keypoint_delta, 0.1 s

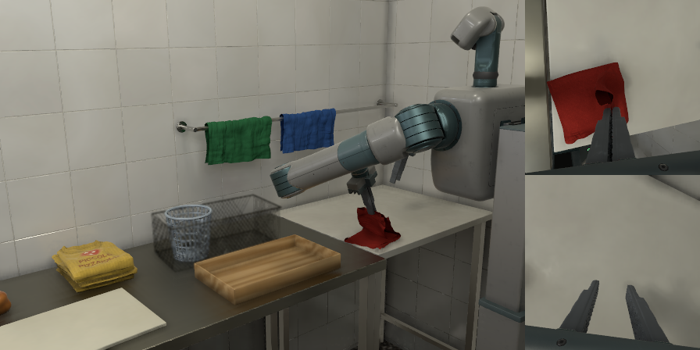R 556 550 2137, -22 96 16, 57 -1 82, 46. L 395 594 1843, 32 92 24, 63 -39 67, 2. Base. Camera 710, -1 24 97, 100 2 0

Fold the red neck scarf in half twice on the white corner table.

R500500500 L532476525496502497502498503 B500500500
